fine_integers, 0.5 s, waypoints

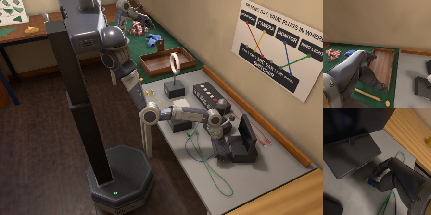R 474 -535 23, 6 23 -97, 5 -97 -23, 19, tips 15 30 125, 23 63 126, 6 64 125, -10 40 66, -21 39 60. L 441 330 361, 24 -34 -91, -82 -57 0, 96, tips 15 12 123, 21 -106 124, 4 -106 125, -13 -107 122, -28 -104 102. Base. Camera -93 -1088 1011, 30 68 -67, 91 -41 -1
47422,-53547,2254,-29064,-561,-964,1885,1479,2966,12451,2347,6317,12572,623,6385,12519,-978,4025,6642,-2087,3927,5995,44054,33005,36088,25599,-13385,5693,9600,1505,1199,12309,2111,-10567,12423,397,-10620,12530,-1254,-10690,12154,-2813,-10437,10222,0,0,0

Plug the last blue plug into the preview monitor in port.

47432,-52552,2068,-28943,-1102,-864,1884,1454,2937,12409,2351,6331,12576,618,6340,12535,-984,4022,6646,-2059,3931,6007,44052,33012,36088,25597,-13380,5691,9600,1501,1195,12310,2112,-10562,12425,396,-10616,12531,-1257,-10691,12153,-2815,-10435,10223,14,-3,3
